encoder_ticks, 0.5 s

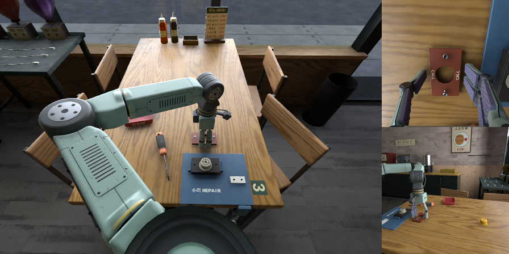R joints -50 92 95 115 90 84 26, 669 -55 20, 0 0 -100, -100 2 0, 74. Torso joints 602. Base. Head 0 50. Camera 233 0 597, 64 0 -77, 0 -100 0
1476,3099,3133,3357,3074,3004,2346,74,602,0,0,2048,2048,2616

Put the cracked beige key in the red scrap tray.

1449,3124,3077,3410,3031,3041,2320,54,602,0,0,2048,2048,2616
